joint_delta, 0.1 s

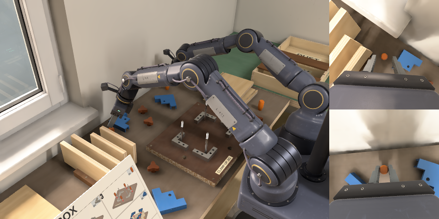R joints 3 68 4 46 -31 41 12, 759 -223 31, 44 0 -90, -1 -100 0, 24. L joints -16 60 -24 59 -19 43 45, 711 219 88, 38 22 -90, 50 -87 0, 47. Torso joints 462. Base. Camera -67 907 908, 48 -64 -60, -80 -60 1

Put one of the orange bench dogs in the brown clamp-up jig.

R499497499504500500501486 B500500500
